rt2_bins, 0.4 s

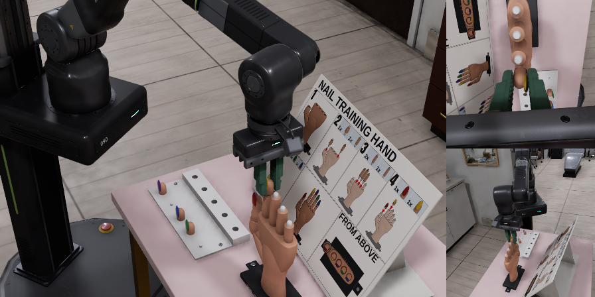R 657 -237 239, 2 4 -100, -57 -82 -5, 17. Camera 1022 -1111 1018, -37 71 -60, 89 46 0

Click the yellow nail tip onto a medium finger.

0 128 128 120 128 128 128 255
